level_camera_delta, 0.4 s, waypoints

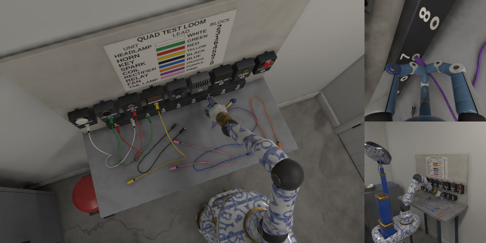R 143 1160 484, -23 66 71, 21 75 -63, 0, tips 0 -6 131, 8 4 134, -8 4 134. Base. Camera 1225, 0 95 32, 100 0 0

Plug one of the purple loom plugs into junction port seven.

R497500507500500500517t500515488i475486473m525486473 B500500500
